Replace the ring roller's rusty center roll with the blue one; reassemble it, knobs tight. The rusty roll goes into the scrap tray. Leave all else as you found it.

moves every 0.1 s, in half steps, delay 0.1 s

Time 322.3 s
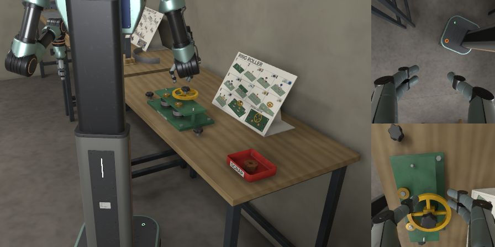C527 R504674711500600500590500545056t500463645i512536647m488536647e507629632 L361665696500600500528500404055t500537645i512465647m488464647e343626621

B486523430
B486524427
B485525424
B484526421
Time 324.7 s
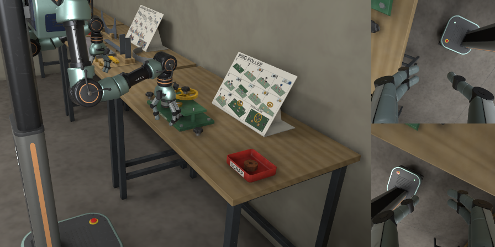C527 R487673597501600500584500446056t500463645i512536647m488536647e422629554 L401665713500600500432500427055t500537645i512465647m488464647e328626689

hold
hold
R512506516500480500500 L515506505500488500500
R531518535500456500500 L536516514500474500500
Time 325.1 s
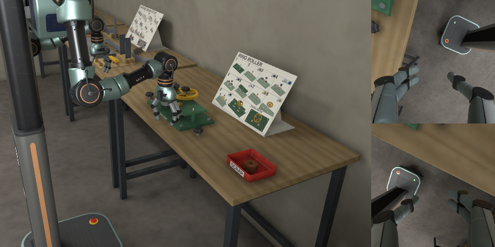C527 R488674598500600500585500448056t500463645i512536647m488536647e422630557 L401665713500600500433500426055t500537645i512465647m488464647e330627688

R551528554500434500500 L560528524500460500500
R564534565500418500500 L576534533500448500500
R567536570499410498500 L582536534500444500500
R567536572499408498500 L579536533502444499500
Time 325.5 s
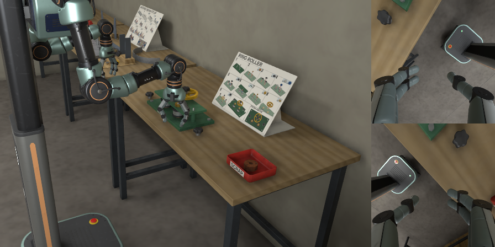C527 R498680608500600500599500490056t500463645i512536647m488536647e429631570 L413671718500600500456500410055t500537645i512465647m488464647e342631687

R564534572499410498500 L578536532502444499500
R564534572501408497500 L578536532501442497500
R561534567502412499500 L580536531501442497500
R556530558500424500500 L578536532502444499500
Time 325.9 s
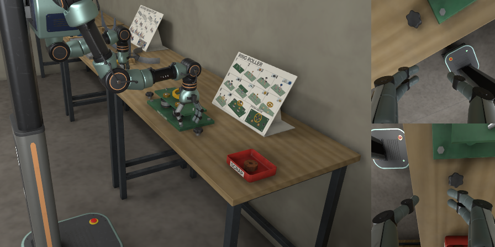C527 R514689626500600500578500563056t500463645i512536647m488536647e446624591 L433681726500600500504500400055t500537645i512465647m488464647e366631690

R541520543499442498500 L581536532502442499500
R524512526502464499500 L579534533502444499500
R509506511502482499500 L570530529501450497500
L559526522501456497500
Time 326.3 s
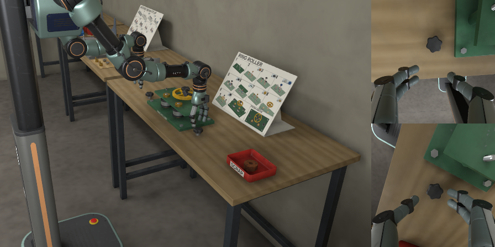C527 R523694635500600500550501587056t500463645i512536647m488536647e454618598 L450689733499600500541500409055t500537645i512465647m488464647e380628695

L543518515501466497500
L527510510502478499500
L513504506
R499498498 L503500501500498500500
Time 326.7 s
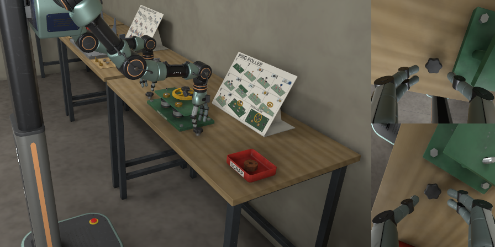C527 R523694635500600500547500588056t500463645i512536647m488536647e454618598 L460693737500600500564500423055t500537645i512465647m488464647e391623699

hold
L497498499
hold
hold
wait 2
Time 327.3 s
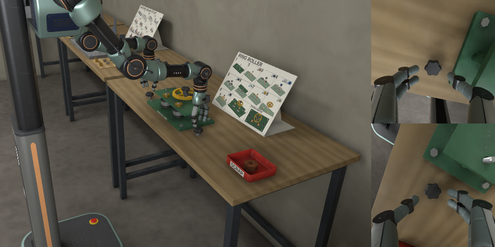C527 R523694635500600500548500588056t500463645i512536647m488536647e454618598 L461694738500600500564500424055t500537645i512465647m488464647e392622700

R498496497
hold
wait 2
R496512498 L497510499499498498500
R495524499 L497524499
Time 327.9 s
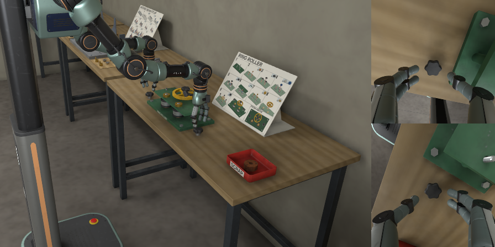C527 R523694635500600500548500588056t500463645i512536647m488536647e454618598 L461694738500600500564500424055t500537645i512465647m488464647e391622700

R496530498 L500530500500498500500
R497530499 L500530500
R499524498 L499524498
R497518499 L499516498
